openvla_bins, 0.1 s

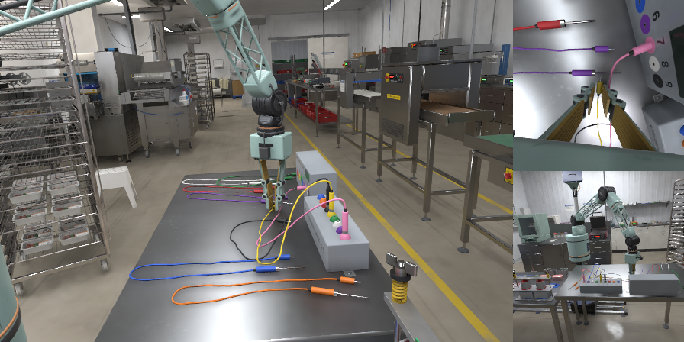R 60 108 1243, 6 96 27, 89 8 -46, 19. Base. Camera 473, -6 -96 -27

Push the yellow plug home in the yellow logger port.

128 128 128 128 128 128 0 128 128 128
